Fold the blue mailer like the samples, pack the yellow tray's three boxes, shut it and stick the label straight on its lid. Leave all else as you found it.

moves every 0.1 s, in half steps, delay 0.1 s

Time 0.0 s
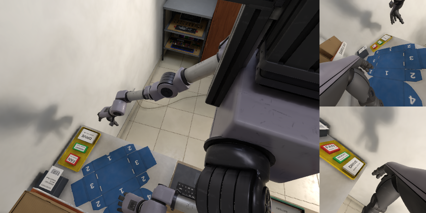C557 R421739376500600500406500535096t515488623i526605624m505606625r484606622l460602603e512644372 L474724264500600500594500465096t515512623i526395624m505394625r484394622l460398603e572655240

hold
B501500499
B503501495
B506501490
B509502485
B512502480
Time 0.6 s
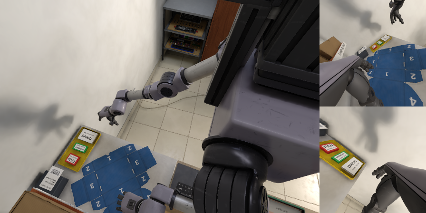C557 R421739378500600500407500536096t515488623i526605624m505606625r484606622l460602603e511644373 L472724266500600500593500464096t515512623i526395624m505394625r484394622l460398603e570655240

B515503474
B518503469
B521504465
B523504461
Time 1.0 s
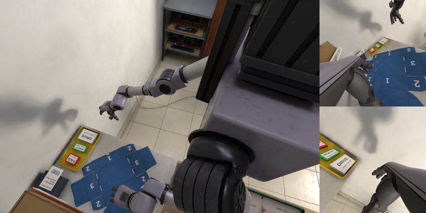C557 R421739389500600500410500543096t515488623i526605624m505606625r484606622l460602603e510644377 L463724273500600500590500457096t515512623i526395624m505394625r484394622l460398603e560655241

B526505455
B529505451
B532505446
B535505442
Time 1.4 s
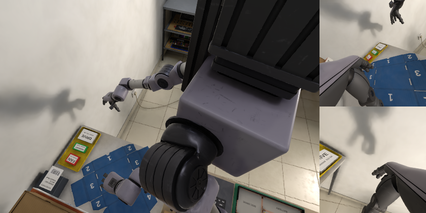C557 R422739408500600500416500554096t515488623i526605624m505606625r484606622l460602603e509644385 L450724287500600500584500446096t515512623i526395624m505394625r484394622l460398603e541655243

B536506439
B539506435
B540506432
B542506429
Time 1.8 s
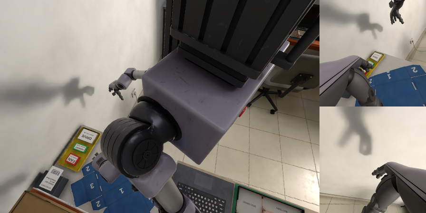C557 R427739434500600500426500568096t515488623i526605624m505606625r484606622l460602603e509644396 L433724311500600500574500432096t515512623i526395624m505394625r484394622l460398603e516655251

B545506424
B546506423
B547507421
B549507418
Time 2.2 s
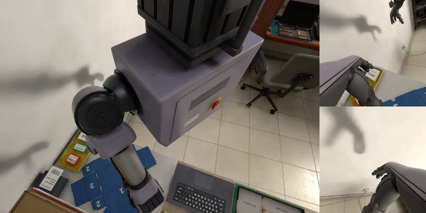C557 R440739464500600500443500582096t515488623i526605624m505606625r484606622l460602603e512644410 L420724343500600500557500418096t515512623i526395624m505394625r484394622l460398603e488655267

B551507414
B551506414
B552507412
B553507411
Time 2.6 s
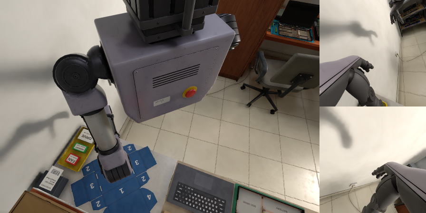C557 R462739494500600500464500593096t515488623i526605624m505606625r484606622l460602603e519644424 L413724381500600500536500407096t515512623i526395624m505394625r484394622l460398603e460655291

B554507410
B554507411
B554507408
B555507407
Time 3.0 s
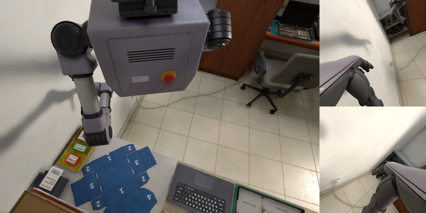C557 R492739519500600500489500599096t515488623i526605624m505606625r484606622l460602603e529644436 L416725422500600500511500401096t515512623i526395624m505394625r484394622l460398603e439655323

B555507408
B554507410
B553506410
B553506410
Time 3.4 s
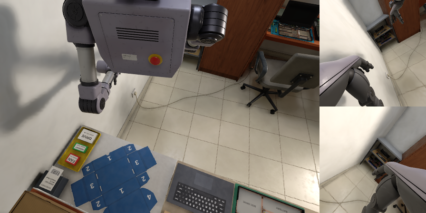C557 R528739535500600500515500599096t515488623i526605624m505606625r484606622l460602603e542644446 L429724462500600500485500401096t515512623i526395624m505394625r484394622l460398603e426655360

B551507415
B550507416
B549507417
B548506420
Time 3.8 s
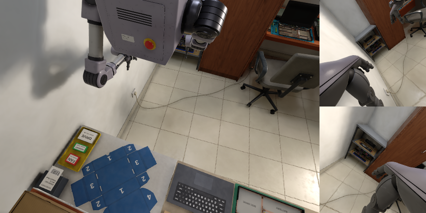C557 R566739542500600500540500592096t515488623i526605624m505606625r484606622l460602603e558644452 L452724496500600500460500408096t515512623i526395624m505394625r484394622l460398603e423655398

B546506423
B545506425
B542507428
B541507431
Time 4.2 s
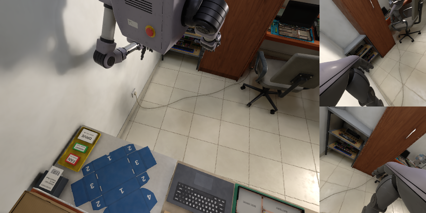C557 R601739539500600500559500580096t515488623i526605624m505606625r484606622l460602603e572644454 L479724520500600500441500420096t515512623i526395624m505394625r484394622l460398603e429655431

B538506436
B537505438
B534505442
B532505446
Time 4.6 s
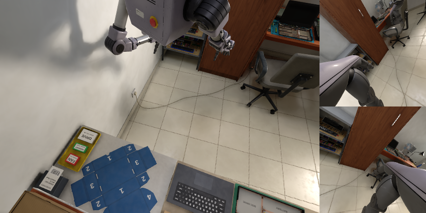C557 R629739531500600500574500568096t515488623i526605624m505606625r484606622l460602603e584644453 L506724535500600500426500432096t515512623i526395624m505394625r484394622l460398603e439655458

B529505452
B526505455
B523504460
B521504465
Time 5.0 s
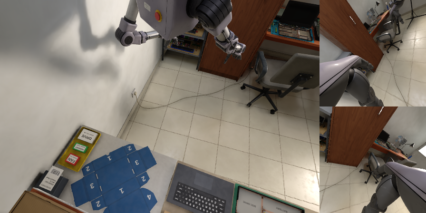C557 R649739521500600500583500556096t515488623i526605624m505606625r484606622l460602603e593644450 L528724544500600500417500444096t515512623i526395624m505394625r484394622l460398603e450655477

B519503469
B515503474
B512502479
B509502485
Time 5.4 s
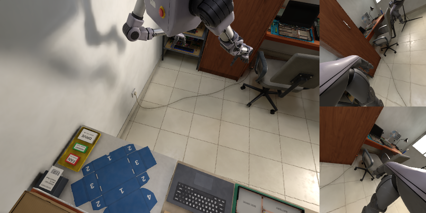C557 R661739514500600500588500548096t515488623i526605624m505606625r484606622l460602603e598644448 L542724547500600500412500452096t515512623i526395624m505394625r484394622l460398603e459655488

B506501490
hold
B501500497
B500500495
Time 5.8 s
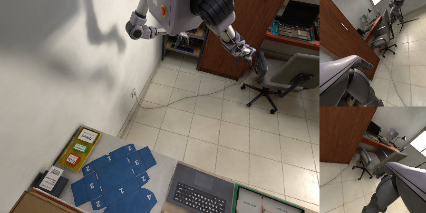C557 R665739510500600500589500545096t515488623i526605624m505606625r484606622l460602603e600644447 L547724548500600500411500455096t515512623i526395624m505394625r484394622l460398603e462655491

B500499490
B500498485
B500498479
B500498474
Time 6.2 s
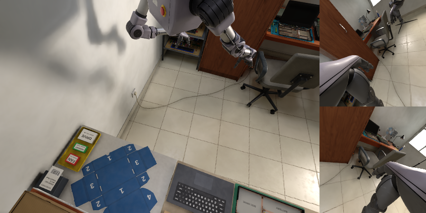C557 R666739506500600500590500543096t515488623i526605624m505606625r484606622l460602603e600644445 L549724547500600500410500457096t515512623i526395624m505394625r484394622l460398603e463655493

B500497470
B500496465
B500496460
B499496456
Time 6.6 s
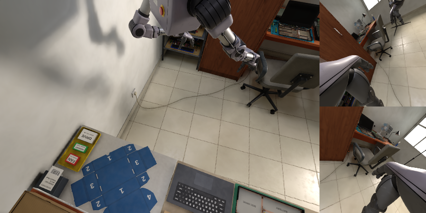C557 R670739493500600500594500535096t515488623i526605624m505606625r484606622l460602603e599644437 L557724543500600500406500465096t515512623i526395624m505394625r484394622l460398603e467655496

B499495452
B499494448
B500494443
B500494438
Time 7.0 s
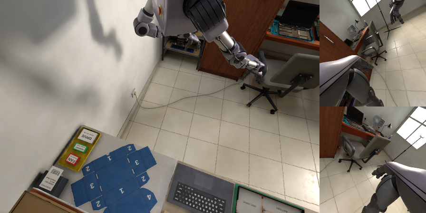C557 R674739470500600500598500522096t515488623i526605624m505606625r484606622l460602603e596644424 L569724535500600500402500478096t515512623i526395624m505394625r484394622l460398603e473655501

B499494436
B499493432
B499492428
B499492425
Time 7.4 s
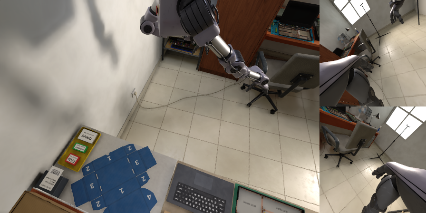C557 R675739438500600500600500504096t515488623i526605624m505606625r484606622l460602603e590644408 L583724521500600500400500496096t515512623i526395624m505394625r484394622l460398603e483655506

B499492423
B499492419
B499492417
B499492416
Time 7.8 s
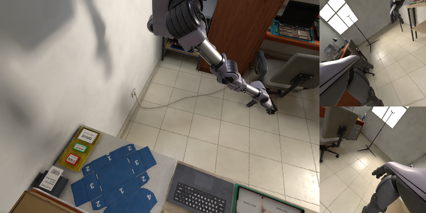C557 R668739401500600500598500482096t515488623i526605624m505606625r484606622l460602603e578644390 L597724502500600500402500518096t515512623i526395624m505394625r484394622l460398603e496655509

B499491414
B499491412
B499491411
B499491409
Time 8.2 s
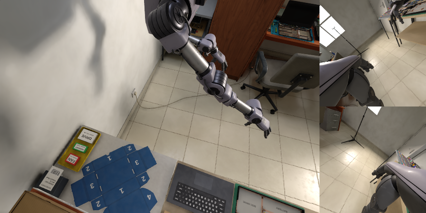C557 R651739363500600500591500458096t515488623i526605624m505606625r484606622l460602603e561644374 L607724478500600500409500542096t515512623i526395624m505394625r484394622l460398603e510655509

B499491408
B499491410
B499491411
B499490408
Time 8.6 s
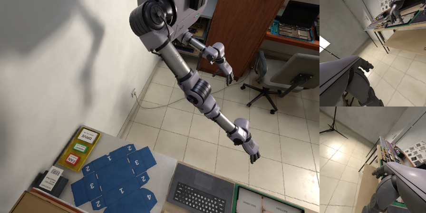C557 R623739328500600500577500436096t515488623i526605624m505606625r484606622l460602603e539644362 L611724451500600500423500564096t515512623i526395624m505394625r484394622l460398603e525655506

B499490408
B499491410
B498491410
B498491412
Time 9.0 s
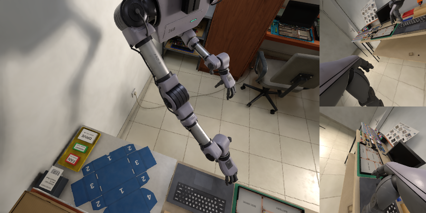C557 R587739301500600500558500418096t515488623i526605624m505606625r484606622l460602603e515644356 L607724423500600500443500582096t515512623i526395624m505394625r484394622l460398603e539655499

B499491412
B499491415
B499492418
B499492419
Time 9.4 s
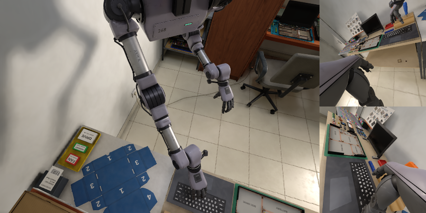C557 R547739286500600500535500406096t515488623i526605624m505606625r484606622l460602603e491644356 L597724398500600500465500594096t515512623i526395624m505394625r484394622l460398603e550655489

B499492422
B499492427
B499493430
B500493431
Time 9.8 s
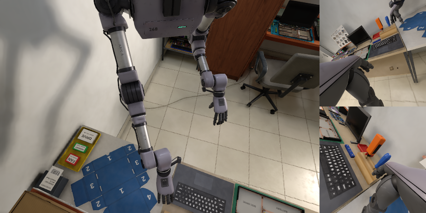C557 R508739280500600500513500401096t515488623i526605624m505606625r484606622l460602603e470644362 L582724379500600500487500599096t515512623i526395624m505394625r484394622l460398603e557655478

B500493434
B500494440
B499494443
B499495447
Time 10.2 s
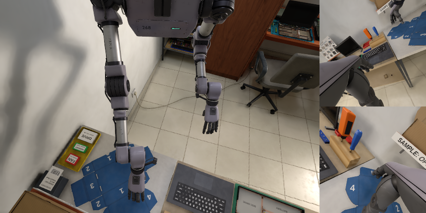C557 R476739283500600500494500400096t515488623i526605624m505606625r484606622l460602603e453644370 L567724366500600500506500600096t515512623i526395624m505394625r484394622l460398603e561655467

B499495451
B500496456
B500496461
B500496465
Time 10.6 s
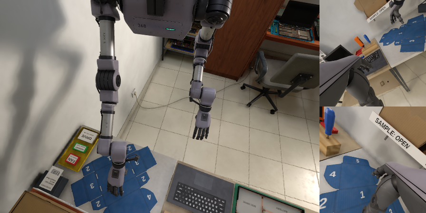C557 R452739289500600500480500402096t515488623i526605624m505606625r484606622l460602603e442644379 L554724358500600500520500598096t515512623i526395624m505394625r484394622l460398603e563655459

B500497469
B500497474
B500498478
B500498484
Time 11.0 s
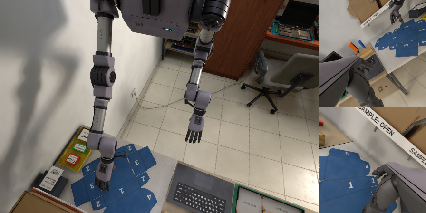C557 R437739294500600500471500404096t515488623i526605624m505606625r484606622l460602603e436644385 L546724353500600500529500596096t515512623i526395624m505394625r484394622l460398603e564655453

B500499490
B500499494
hold
hold
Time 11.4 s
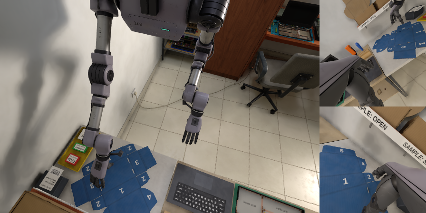C557 R432739297500600500468500405096t515488623i526605624m505606625r484606622l460602603e434644387 L542724352500600500532500595096t515512623i526395624m505394625r484394622l460398603e564655451

hold
hold
Lt517491502i501493497m500497500
Lt548461497i502480490m500484497r499492498l500498499
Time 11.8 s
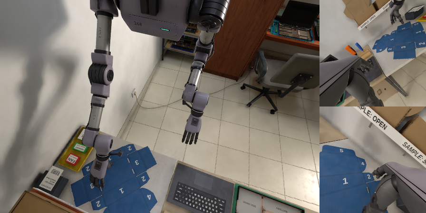C557 R432739297500600500468500405096t515488623i526605624m505606625r484606622l460602603e434644387 L542724352500600500532500595096t515512623i526395624m505394625r484394622l460398603e564655451

Lt559431479i503471482m500471491r498479491l499493496
Lt538412459i504469476m500462482r497474486l497486489
Lt499420455i502480482m500470481r497473481l497485487
Ll497486486
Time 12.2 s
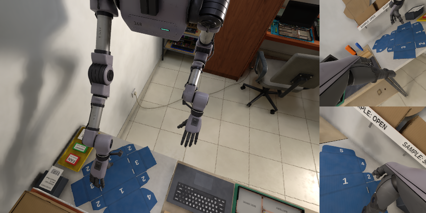C557 R432739297500600500468500405096t515488623i526605624m505606625r484606622l460602603e434644387 L542724352500600500532500595068t579448605i529367608m505364617r482375614l459392599e564655451

Lt484480489m500496495r499494495l498493493
Lt491496501i500501501m500506505r500502502
Lt492505509i499510509m500554523r502524515l501506505
Lt487512515i498517514m500599501r507576513l509543517
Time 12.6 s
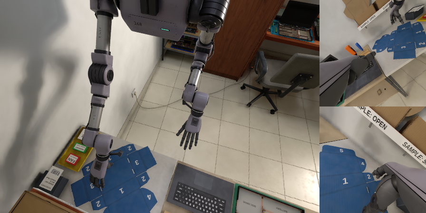C557 R432739297500600500468500405096t515488623i526605624m505606625r484606622l460602603e434644387 L542724352500600500532500595030t562400577i530360601m505350606r480360603l456381589e564655451

Lt479518515i498521514m500597459r508599473l516577496
Lt479515510i498518510m500555441r505573441l514572461
Lt484510504i499510504m500514458l507538449
Lt493505501i499505501
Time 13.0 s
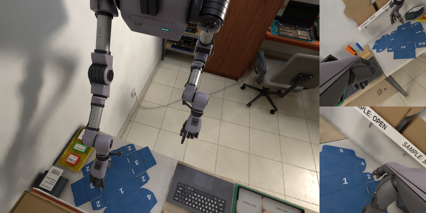C557 R432739297500600500468500405096t515488623i526605624m505606625r484606622l460602603e434644387 L542724352500600500532500595000t541416594i527386621m505459581r489462585l472457588e564655451

Lt497503502i500504500m500500494r500499493
Lt499502501i500497498m500500497l500500497
Rt517509502i501507497m500503500r500501500 Lr500500499
Rt548539497i502520490m500516497r499508497l500502499 Lt500500499
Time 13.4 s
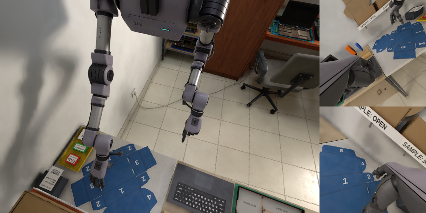C557 R432739297500600500468500405096t515488623i526605624m505606625r484606622l460602603e434644387 L542724352500600500532500595000t533422596i526394624m505459564r489462559l473464555e564655451

Rt559569479i503529482m500529491r498521491l499507496 Lt500500499
Rt538588459i504531476m500537482r497526486l497514489
Rt499580455i502520482m500530481r497527482l497515487
Rt481550471m500515488r498517486l497514486
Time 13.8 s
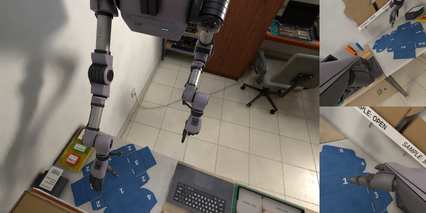C557 R432739297500600500468500405068t579552605i529633608m505636617r482626614l459608599e434644387 L542724352500600500532500595000t533422595i526390622m505460564r489463559l473464555e564655451

Rt484520489m500505494r499506495l498507493
Rt492504501i500499501m500494505r500498501
Rt493495509i499490509m500447522r502476515l501494505
Rt487488515i498483514m500400501r507424513l509457517
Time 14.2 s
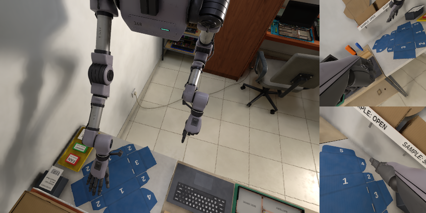C557 R432739297500600500468500405030t562600577i530640601m505650605r480640602l456619589e434644387 L542724352500600500532500595000t533422594i526390622m505460564r489463559l473464555e564655451

Rt478483515i498479514m500402458r508401474l516423496
Rt477486509i498482510m500443442r505427441l514428461
Rt484491504i499490504m500486461l507462449
Rt492491499i499491503
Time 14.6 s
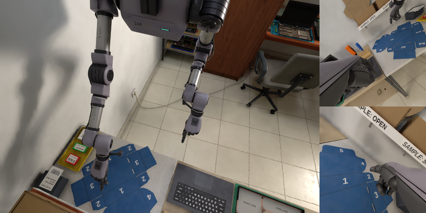C557 R432739297500600500468500405000t541588596i527615620m505540580r489539585l472543588e434644387 L542724352500600500532500595000t533422594i526390622m505460564r489463559l473464555e564655451

Rt497491497i500497501m500500494r500501494
Rt498490494i500502499m500501495r500500498l500500497
R499500498498500501500t498492496i501505498
R495500496495500503500t499497499
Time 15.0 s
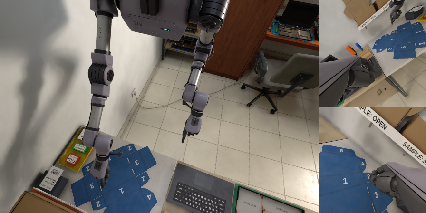C557 R432739297500600500468500405000t534580596i526606624m505539565r489538559l473536555e434644387 L542724352500600500532500595000t533422594i526390622m505460564r489463559l473464555e564655451

R493498492489498504500i500504498
R489496488483498507500
R487494484475496509500t499500499
R487488477469494510500
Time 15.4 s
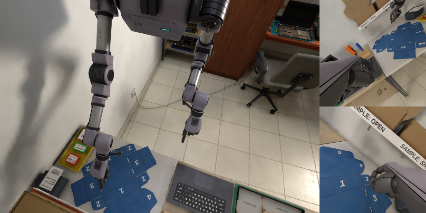C557 R430739295497600493469492405000t533578595i526608624m505540564r489537559l473536555e434645388 L542724352500600500532500595000t533422594i526390622m505460564r489463559l473464555e564655451

R490484478465492511500
R495474475457488510500
R501458472451482511500
R509438470444476511500e503522530
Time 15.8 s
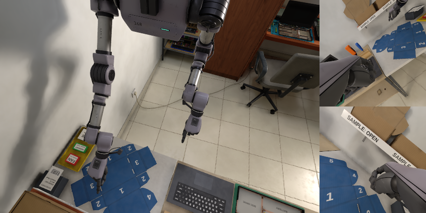C557 R428735289491594468476466409000t532578594i526607624m505540564r489537559l473536555e434648392 L542724352500600500532500595000t533422594i526390622m505460564r489463559l473464555e564655451

R515414466439468506500e503522530
R526398469442458503500
R531394478451452502500
R535400492463450503500
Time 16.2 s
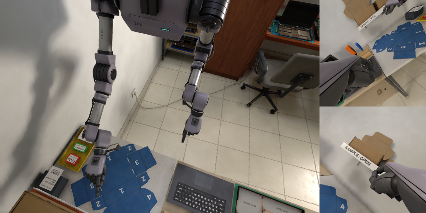C557 R431718281499573432496432427000t532578594i526607624m505540564r489537559l473536555e434653398 L542724352500600500533500595000t533422594i526390622m505460564r489463559l473464555e564655451

R532410505474448503500
R529422516487446505500
R520434523498448508500
R509448532510456513500
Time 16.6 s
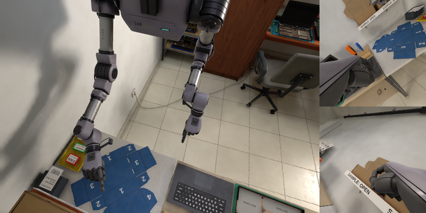C557 R439699281525559423522419446000t532578594i526607624m505540564r489537559l473536555e434655402 L542724352500600500533500595000t533422594i526390622m505460564r489463559l473464555e564655451

R495462537520464516500i500504498
R482472542528472517500
R470478544533480518500
R459482546537490521500
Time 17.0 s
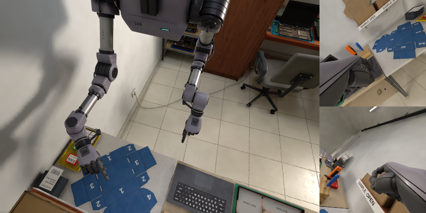C557 R439690289537570439545429446000t532578594i526607624m505540564r489537559l473536555e434657405 L542724352500600500533500595000t533422594i526390622m505460564r489463559l473464555e564655451

R454484544538500520500
R450482542538506518500
R451482539532512516500
R451480536529514516500
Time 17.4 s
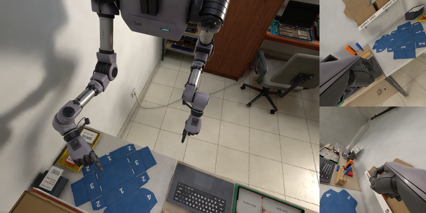C557 R430687300528588461555452431000t532578594i526607624m505540564r489537559l473536555e433658407 L542724352500600500533500595000t533422594i526390622m505460564r489463559l473464555e564655451

R458484532525516511500
R468486525518514508500
R476490518513512507500
R484492511507508505500
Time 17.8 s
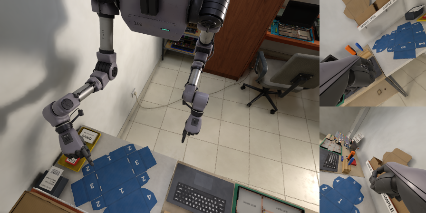C557 R420684307516595475550470419000t532578594i526607624m505540564r489537559l473536555e433658408 L542724352500600500533500595000t533422594i526390622m505460564r489463559l473464555e564655451

hold
R499500503501500502500
hold
R500500500
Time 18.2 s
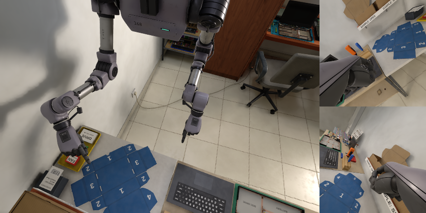C557 R418683308513597477548474416000t532578594i526607624m505540564r489537559l473536555e433659409 L542724352500600500532500595000t533422594i526390622m505460564r489463559l473464555e564655451

L499500498
L483500473501506502500
L460500437503516505500
L443492410501524506500
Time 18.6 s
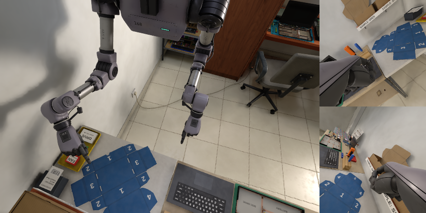C557 R418683309513597478548474416000t532578594i526607624m505540564r489537559l473536555e433659409 L540725349499600500535500594000t533422594i526390622m505460564r489463559l473464555e563656450

L441484407499528507500
L441478414500528509500
L441470414500528509500
L441462414498530508500
